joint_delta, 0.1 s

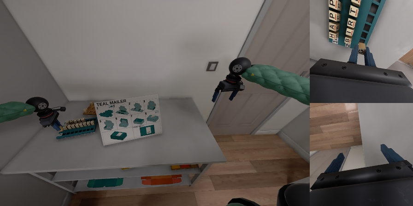R joints 58 82 -51 119 -90 98 -144, 600 -516 1082, 0 0 -100, 0 100 0, 110. L joints 101 75 -120 102 -92 71 -52, 686 578 893, 0 0 -100, -98 -19 0, 19. Torso joints 706. Base. Camera 144 -13 1477, 77 -12 -63, -15 -99 0

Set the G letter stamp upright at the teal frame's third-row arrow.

R500499500499500500500500 L484499498496494484448490
